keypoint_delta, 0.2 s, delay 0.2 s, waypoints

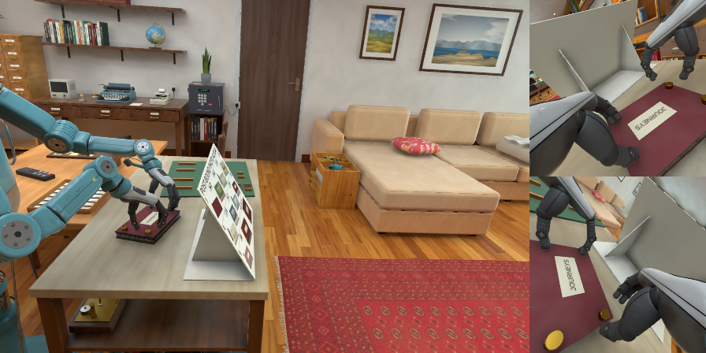R -330 526 910, 5 100 1, 93 -5 37, 49, tips 15 15 124, 21 78 125, 4 78 125. L -339 547 1078, -4 94 -34, -95 7 30, 58, tips 19 -11 124, 21 -83 125, 6 -84 125. Base. Camera 1388, 2 36 93, 100 -6 0

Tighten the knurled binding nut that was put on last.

R492500503508500502486502499t500506500i500495500m500495500 L498507501495501503504502500t496501500i500500500m499501500 B500500500
